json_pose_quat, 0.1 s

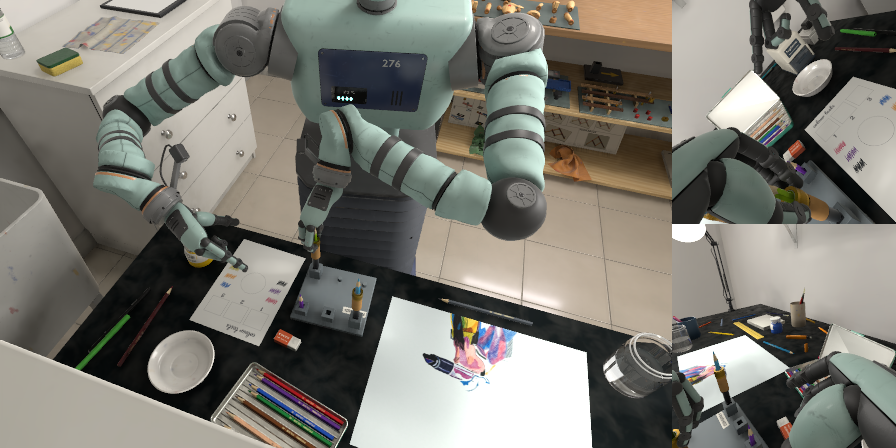R 415 -194 923, -30 71 -64, 92 39 0, 61, tips 13 -11 103, 13 89 104, 5 36 62. L 348 -79 870, 0 -1 -100, -96 27 0, 12, tips 12 -26 105, 20 -50 106, 6 -52 106. Base. Camera 815 15 1457, -65 -8 -75, -12 99 0
{"right": {"position": [0.415, -0.194, 0.923], "rotation": [0.354, -0.501, -0.755, -0.233], "gripper": 0.061, "thumb": [0.013, -0.011, 0.103], "index": [0.013, 0.089, 0.104], "middle": [0.005, 0.036, 0.062]}, "left": {"position": [0.348, -0.079, 0.870], "rotation": [0.005, 0.603, -0.798, 0.004], "gripper": 0.012, "thumb": [0.012, -0.026, 0.105], "index": [0.020, -0.050, 0.106], "middle": [0.006, -0.052, 0.106]}, "base": [0.000, 0.000, 0.000]}

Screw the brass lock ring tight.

{"right": {"middle": [0.005, 0.037, 0.061]}, "left": {"position": [0.349, -0.079, 0.870], "rotation": [-0.001, 0.620, -0.785, -0.001], "gripper": 0.000, "thumb": [0.013, -0.033, 0.103], "index": [0.020, -0.048, 0.105], "middle": [0.006, -0.050, 0.104]}}
